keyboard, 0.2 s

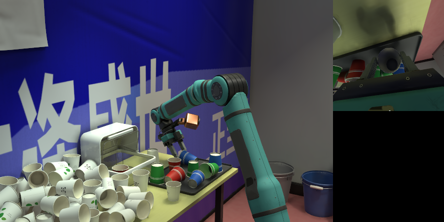R 71 698 2030, 44 83 -34, 61 0 79, 64. Camera 1462, 0 23 97, 100 0 0

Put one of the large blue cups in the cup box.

> r13 x1
